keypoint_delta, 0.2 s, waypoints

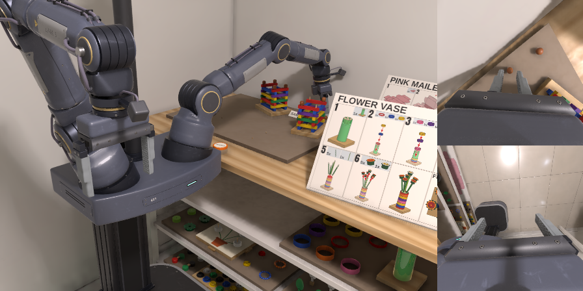R -172 337 648, 0 100 0, -71 0 -70, 110. L 452 547 1675, 20 98 0, 2 0 -100, 28. Base. Camera 1426, 0 39 92, 100 0 0

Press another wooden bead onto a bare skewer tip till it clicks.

R500500500500500499500500499 L500503500500499501500499501
